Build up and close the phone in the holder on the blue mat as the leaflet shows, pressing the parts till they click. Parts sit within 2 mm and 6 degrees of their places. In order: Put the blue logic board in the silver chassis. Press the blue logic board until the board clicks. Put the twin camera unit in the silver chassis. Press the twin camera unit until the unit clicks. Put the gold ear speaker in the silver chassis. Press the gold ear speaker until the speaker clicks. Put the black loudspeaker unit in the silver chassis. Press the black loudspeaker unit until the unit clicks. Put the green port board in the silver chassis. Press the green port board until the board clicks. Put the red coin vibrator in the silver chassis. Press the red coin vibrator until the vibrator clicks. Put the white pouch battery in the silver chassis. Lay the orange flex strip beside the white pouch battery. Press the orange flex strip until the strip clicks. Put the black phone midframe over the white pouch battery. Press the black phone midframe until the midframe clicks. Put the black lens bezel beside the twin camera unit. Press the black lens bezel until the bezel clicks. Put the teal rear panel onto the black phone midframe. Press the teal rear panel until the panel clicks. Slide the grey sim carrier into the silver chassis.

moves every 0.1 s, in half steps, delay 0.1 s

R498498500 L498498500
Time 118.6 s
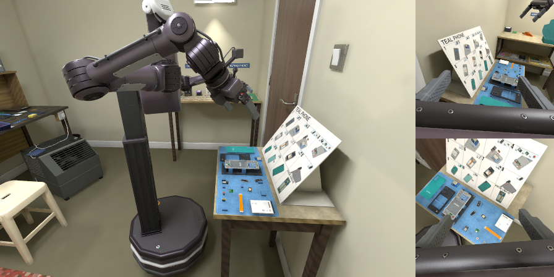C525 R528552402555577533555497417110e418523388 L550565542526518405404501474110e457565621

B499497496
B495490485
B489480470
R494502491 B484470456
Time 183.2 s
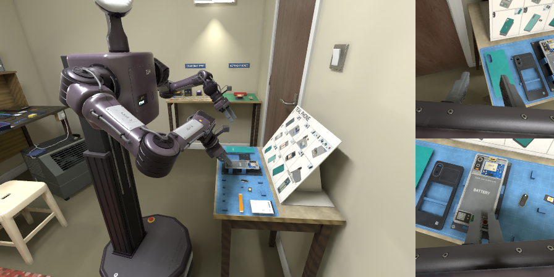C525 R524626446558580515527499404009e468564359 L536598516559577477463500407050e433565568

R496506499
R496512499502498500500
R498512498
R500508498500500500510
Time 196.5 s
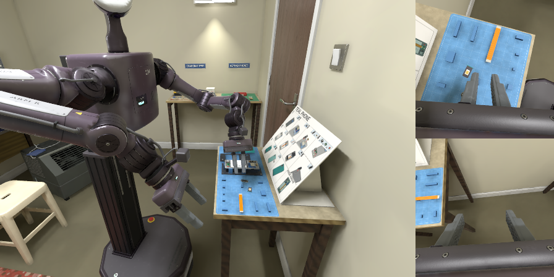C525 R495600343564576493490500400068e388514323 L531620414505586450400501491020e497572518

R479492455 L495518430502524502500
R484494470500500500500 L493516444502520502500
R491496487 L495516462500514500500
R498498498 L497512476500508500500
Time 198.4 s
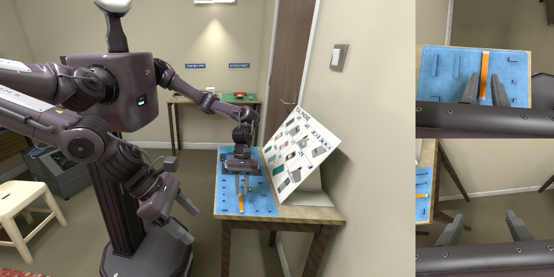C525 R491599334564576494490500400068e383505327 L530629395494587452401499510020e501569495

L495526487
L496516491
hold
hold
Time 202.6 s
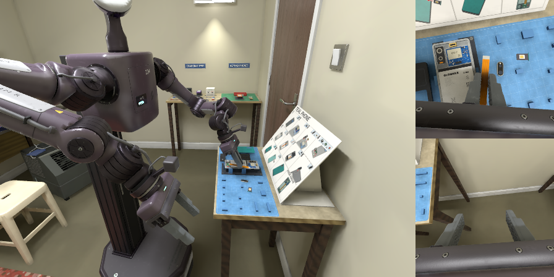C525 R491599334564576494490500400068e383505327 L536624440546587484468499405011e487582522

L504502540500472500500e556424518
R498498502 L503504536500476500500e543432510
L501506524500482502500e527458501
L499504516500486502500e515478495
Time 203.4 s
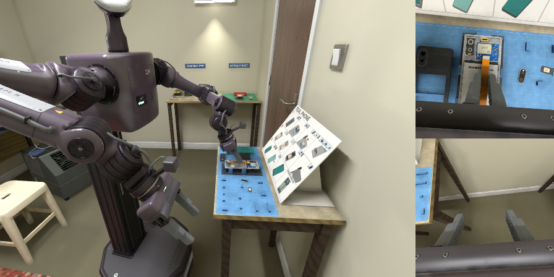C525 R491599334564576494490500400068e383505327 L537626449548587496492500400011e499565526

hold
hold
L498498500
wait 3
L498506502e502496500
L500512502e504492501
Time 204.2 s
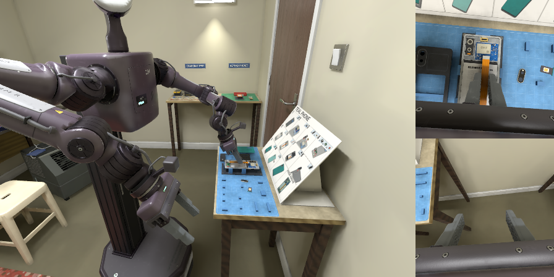C525 R491599334564576494490500400068e383505327 L537626449548587496492500400011e499565525

L501512504e504490501
L499508504500500500507e504490501
L498504502e504492499
hold
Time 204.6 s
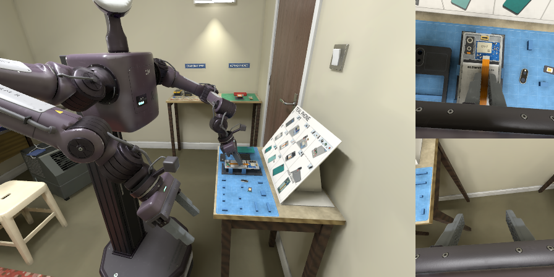C525 R491599334564576494490500400068e383505327 L537628449548587496492500400011e500563526

hold
hold
hold
hold
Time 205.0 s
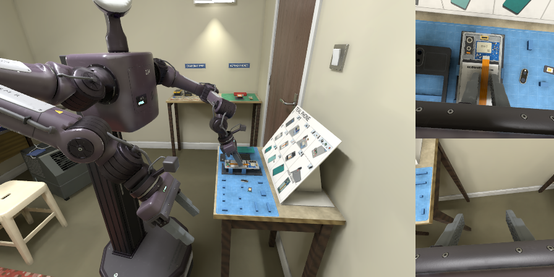C525 R491599334564576494490500400068e383505327 L537628449548587496492500400019e500563526

hold
L498492502
L498486502500500500482e507488497
L498488502e507486497
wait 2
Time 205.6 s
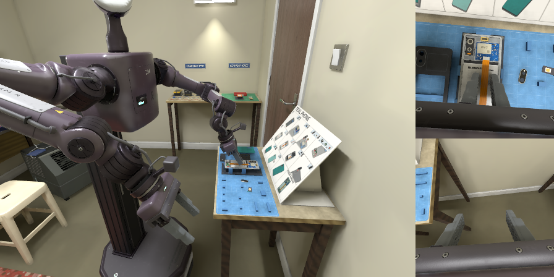C525 R491599334564576494490500400068e383505327 L537627449548587496492500400014e501561526

hold
hold
hold
L498508500
L496518501e502496500
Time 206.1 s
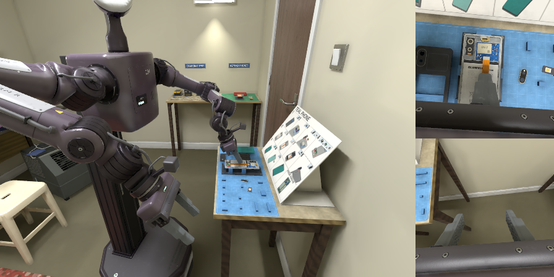C525 R491599334564576494490500400068e383505327 L537627449548587496492500400000e501561526

L494516503e504490501
L494514503e504492501
Le502498500
hold
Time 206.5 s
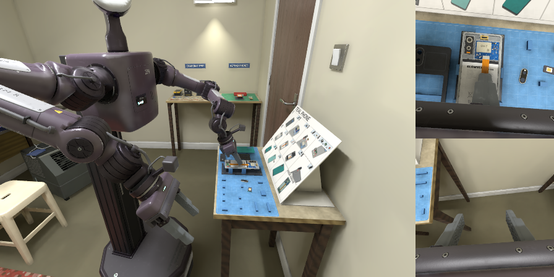C525 R491599334564576494490500400068e383505327 L537628449550587496492500400000e502559526

hold
L499500504e507488497
L501486506e513470495
L498474513500500500500e513462504
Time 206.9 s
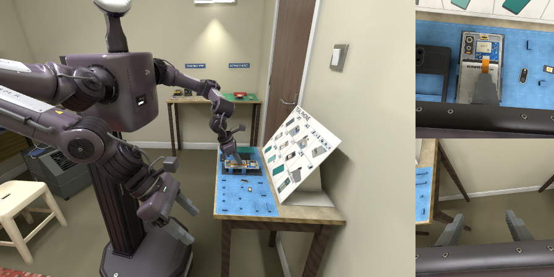C525 R491599334564576494490500400068e383505327 L537628449549587496492500400000e503558526

L492470524499500496540e507460515
L484476546502500491540e502458530
L481482563502500487540e492454542
L479492573501498485540e480470557
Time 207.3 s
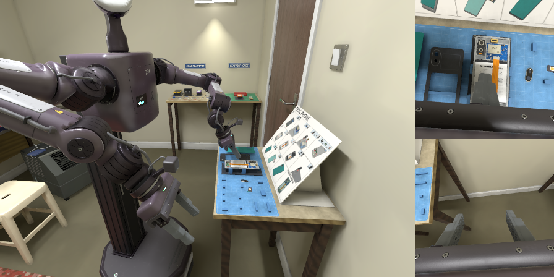C525 R491599334564576494490500400068e383505327 L536623454552586497492501400000e504549529

L480500577504500487540e467488563
L484508568504500487540e465494562
L492512554502500489540
L499516537503500493528
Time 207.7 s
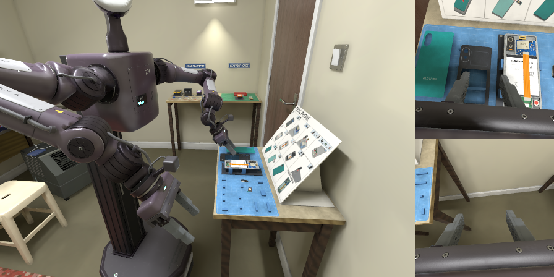C525 R491599334564576494490500400068e383505327 L532623471561579499493504400057e498545543

L504516522501500496500
L504508509499500496500
hold
hold
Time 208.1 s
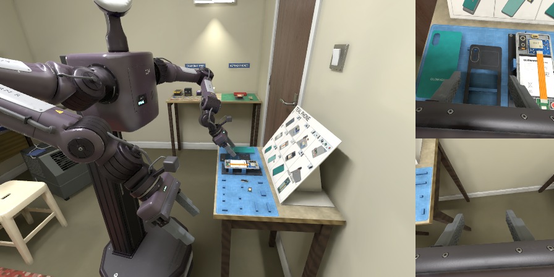C525 R491599334564576494490500400068e383505327 L533626475564577499493505400077e494544549

L511514502500500500500
L523528502
L527532501
L524528499
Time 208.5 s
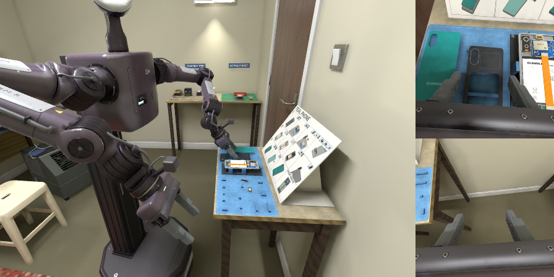C525 R491599334564576494490500400068e383505327 L536630475564577499493505400077e494544549

L516522501
L511514502
L505506503
hold
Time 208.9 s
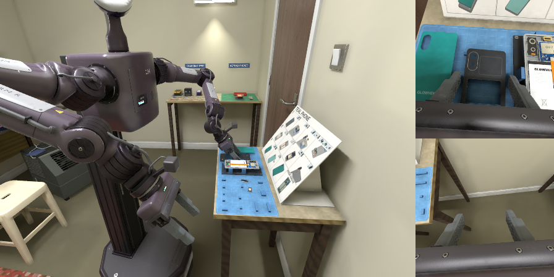C525 R491599334564576494490500400068e383505327 L540635475564577499493505400077e495545548

hold
L498498500500500500497
hold
hold
hold
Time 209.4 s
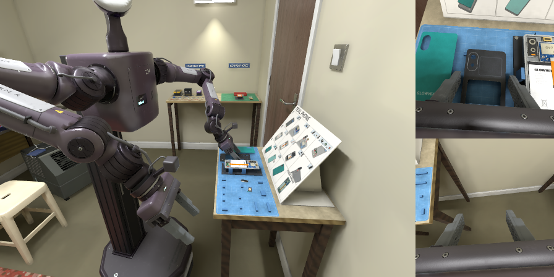C525 R491599334564576494490500400068e383505327 L540634475563577499493505400077e495545548

L498500502500500500497
hold
L498500500500500500497
hold
hold
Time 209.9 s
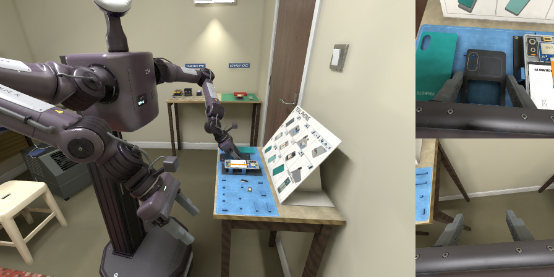C525 R491599334564576494490500400068e383505327 L540634475563577499493505400071e495545547

L498500502
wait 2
L500486500
L499472494
L502456479498500500500
L507450460496500501500
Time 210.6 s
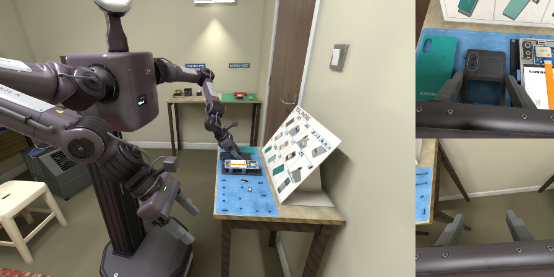C525 R491599334564576494490500400068e383505327 L540630474563577499493505400071e495545547

L510456437496500499500
L514468422496500499500e543510427
L514486424e541510425
L510500437498500500500
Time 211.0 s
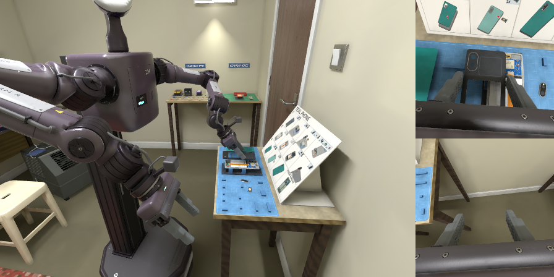C525 R491599334564576493490500400068e383505327 L543622459564577496492502400071e501546537

L504510458498500500500
L502514477498500498500
L500510492
hold
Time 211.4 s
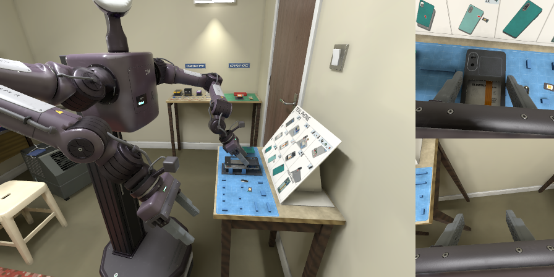C525 R491599334564576494490500400068e383505327 L544625450564577496492501400071e505549527

hold
L498506500
L498514500
L498514502
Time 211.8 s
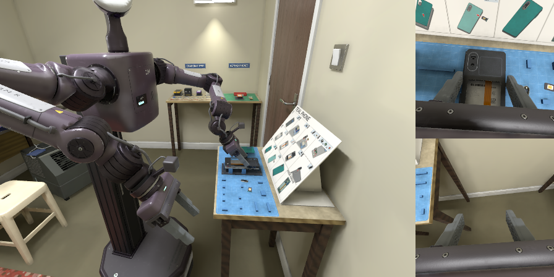C525 R491599334564576494490500400068e383505327 L544626450564577496492501400071e505549527

L498510502498500500507
hold
hold
hold
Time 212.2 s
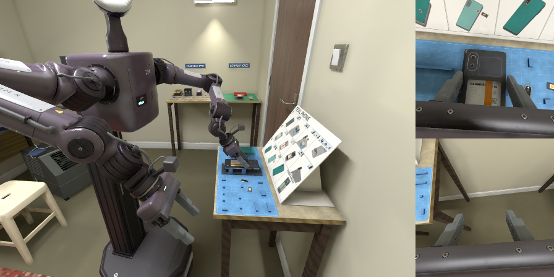C525 R491599334564576494490500400068e383505327 L544628450564577495492500400077e505550527

hold
hold
L494492503
L489484504
L482488503
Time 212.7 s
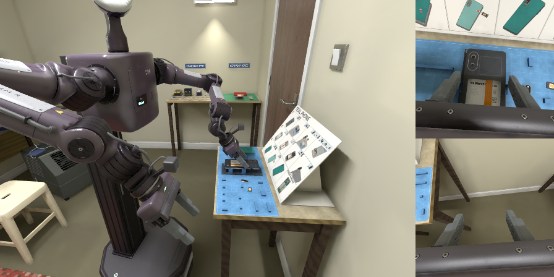C525 R491599334564576494490500400068e383505327 L544627450563577495492500400078e505550527

L478496504
L484500503
hold
hold
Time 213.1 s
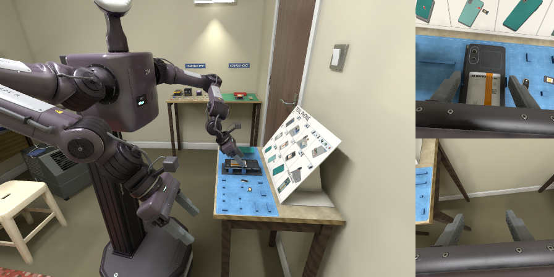C525 R491599334564576494490500400068e383505327 L540626450564577495492500400078e505550528

L500500502500500500476
hold
hold
hold
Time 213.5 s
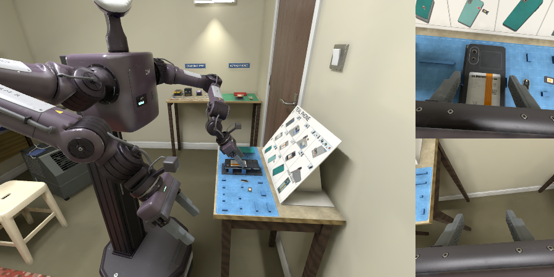C525 R491599334564576494490500400068e383505327 L541626450563577495492500400073e505550527

hold
hold
L496500503
L494510503
L494520503
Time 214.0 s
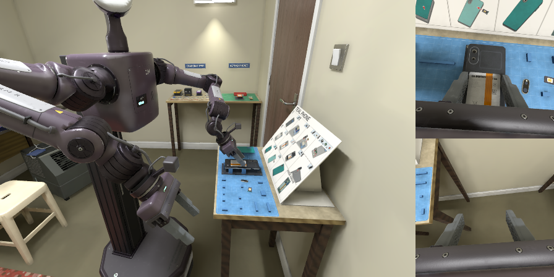C525 R491599334564576494490500400068e383505327 L540626450563577495492500400054e505550527

L494522503
L493532503
L490538502
L488542502
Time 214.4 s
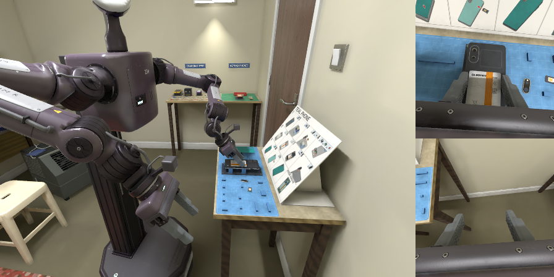C525 R491598334565576494490500400068e383505327 L540627450566575495493499400054e504551528

hold
hold
R509502515500502502460 L496514503
R516506532500502502460 L503488504
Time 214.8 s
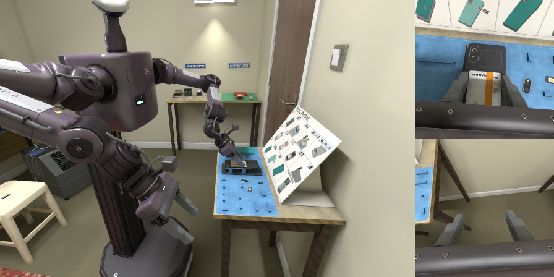C525 R491599334565576494490500400068e384506326 L540628451567574495493500400054e504551527

R522508551500502502460 L503470507
R521510565500504502500 L499456516500502502500
R525514579501504504460 L493452536500506500500
R531518588501504504500 L492452554498508500500
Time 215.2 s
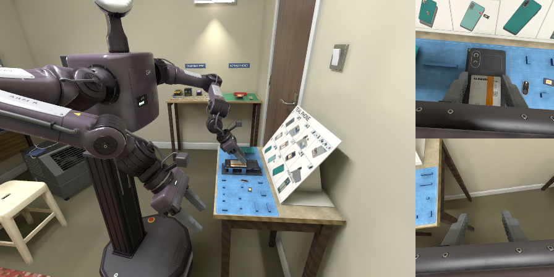C525 R496601344563577493488500401048e388515322 L541623452564577495492500400054e504549529

R536520591501504504500 L493454571500510500500
R538522591501506504500e599652506 L493458583500510500500
R538522591499506506500e616642523 L492464587500512500500
R538520593499504506500 L489466590500512500500
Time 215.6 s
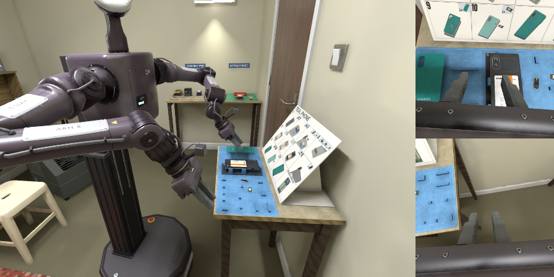C525 R504606363560579491484501401023e405544319 L540613466563577490485500401054e495542548

R536522595501504504500e624586552 L489468592500512500500
R536522593501504504500e626548553 L491472593500512500500
R536522591501504504500e627516555 L491474593500512498500
R536524591501504504500e627486555 L491474593500512498500
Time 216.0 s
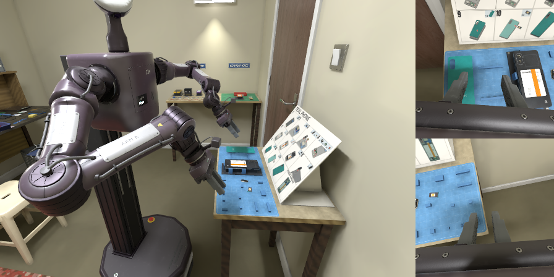C525 R513611383557582489481501402023e432563329 L538606486562577485476500403054e471534568

R535524589501504506500e621466558 L491478589500512500500
R536522585501506506500e610462567 L491480583500510500500
R537524587501506504500e600462575 L493482571500508500500
R536526585501504504500e586460579 L493486558500508500500
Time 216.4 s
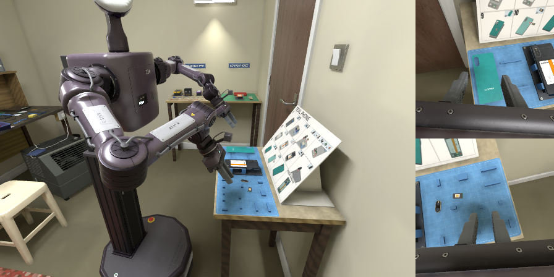C525 R521616402553584488477500403023e458558342 L536601506561577479467500406054e446528576

R534526581503504504500e573456582 L494490542500506500500
R533524577503504504500e562454582 L495492527500504500500
R531522565501504504500e549462578 L496494513
R526520552e535470569
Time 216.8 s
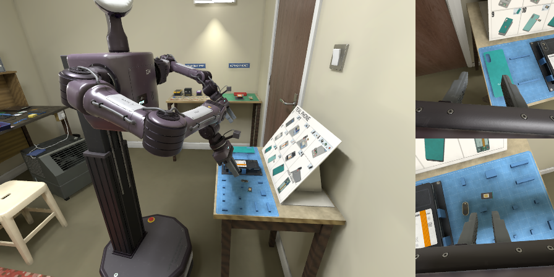C525 R530622421551585486474500403023e475548360 L535599516559577476463500407054e435526577

R519516535502502502500e521482545
R512512520
R503508507
hold
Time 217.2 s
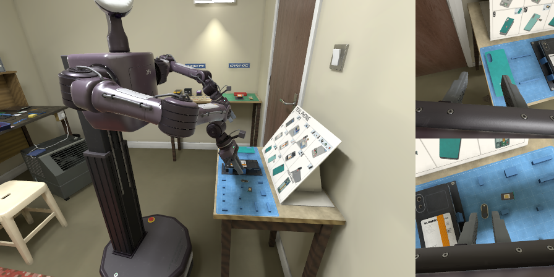C525 R535626429549586485472500404023e481544371 L535599517559577476463500407054e435527577

hold
R498498498
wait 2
R497498496 L498500498
R497498494
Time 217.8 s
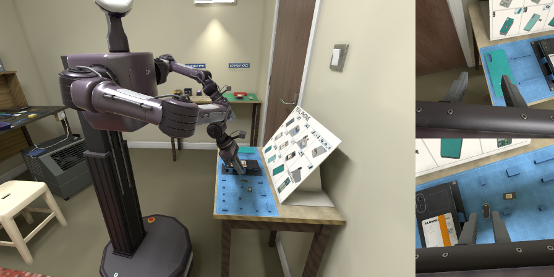C525 R535627430549586486472500404023e481545371 L535599517559577476463500407054e435526577

hold
hold
hold
R507516497 L498498498
R515532493
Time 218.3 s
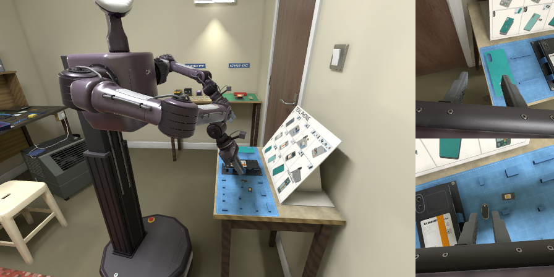C525 R535627429549586486472500404023e480545371 L535599517559577476463500407054e435526577

R517536493
R517532493
R513526493
R507516497
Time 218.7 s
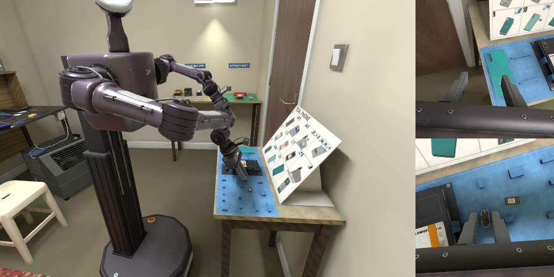C525 R539634428549586486472500404023e480548372 L535599517559577476463500407054e435527577

R502506500
R500502498
R498500498500500500497
hold
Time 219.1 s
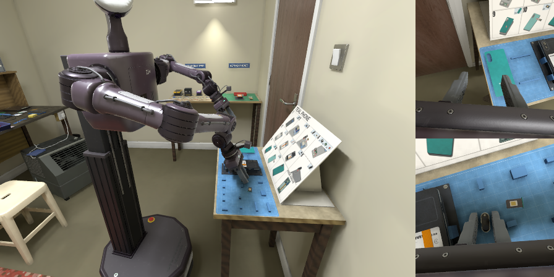C525 R541637428549586486472500404023e480548372 L535599517559577476463500407054e435526577

hold
R498500498500500500497
hold
R499500496500500500497
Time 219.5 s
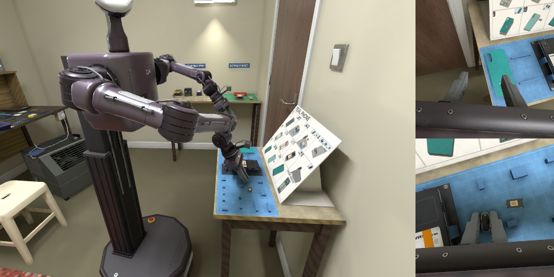C525 R541636428549586486472500404017e480548372 L535599517559577476463500407054e435527577

hold
R497500496500500500497
R498500498
hold
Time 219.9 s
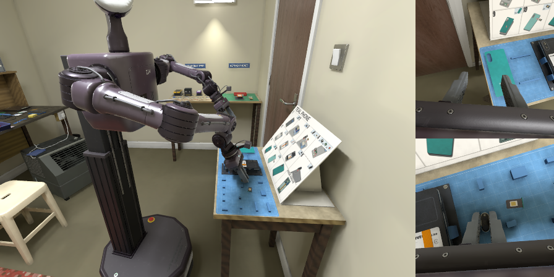C525 R541637428549586486472500404014e480548372 L535599517559577476463500407054e435527577

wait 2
R498494498500498500500
R498488498500494500500
R498486498500484500500
R496488499500476500500
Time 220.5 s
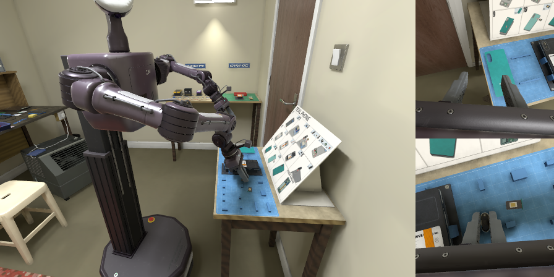C525 R541635428549586488476500403014e480548371 L535599517559577476463500407054e435527577

R495490497500470500500
R497488496502466500500
R497490496502464500500
R497490496500464500500
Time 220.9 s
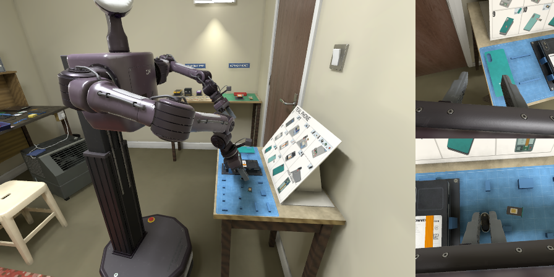C525 R540633427551586500499500400014e478544364 L535599517559577476463500407054e435526577

R495490497500464500500 L498498498
R495490495500464500500
R493492493500464500500
R493492495502464500500
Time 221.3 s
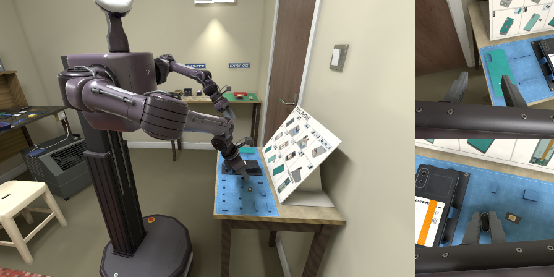C525 R540631426549586513527500404014e475539357 L535599517559577476463500407054e435526577

R495494493502464500500
R495494493500464500500
R493494493500464500500
R492496491500464500500
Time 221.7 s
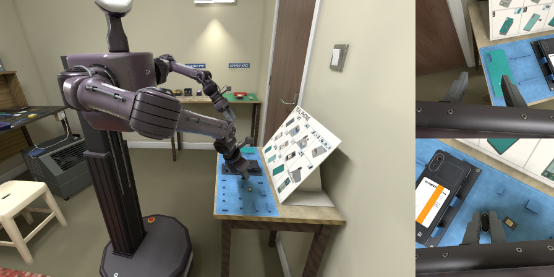C525 R539630425543586527552500415014e472536351 L535599517559577476463500407054e435526577

R492496491500464500500e494482489
R492496491500464500500
R492498491500464500500
R492498491502464500500
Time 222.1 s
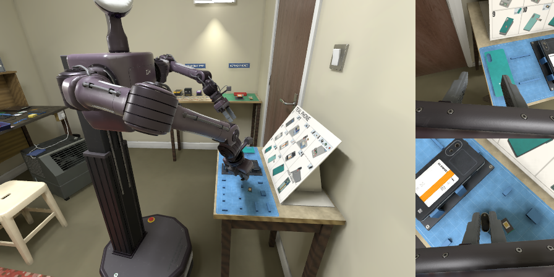C525 R538630424534586537574500433014e471532348 L535599517559577476463500407054e435527577

R492500491502464500500
R492500489500466500500
R490500492500464500500
R492502491500464500500
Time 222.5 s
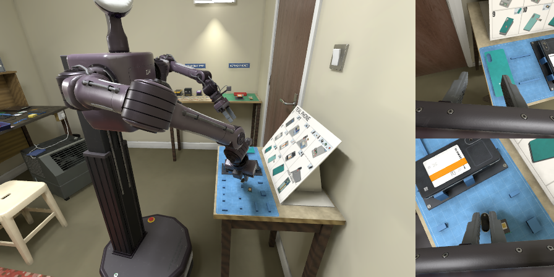C525 R536630422523586546589500455014e470531348 L535599517559577476463500407054e435527577

R492504491500466500500
R493504493500466500500
R493506495500470500500
R496504499500476498500
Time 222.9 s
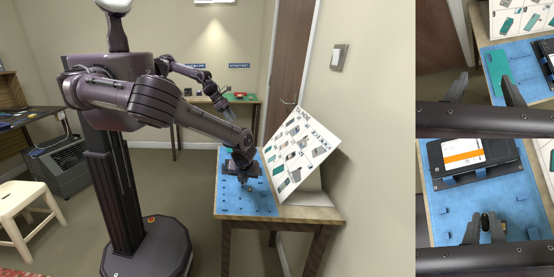C525 R535631421510586550598500480014e472529351 L535599517559577476463500407054e435527577

R495504497500482500500
R496502499500488500500
R498500498500494500500
hold
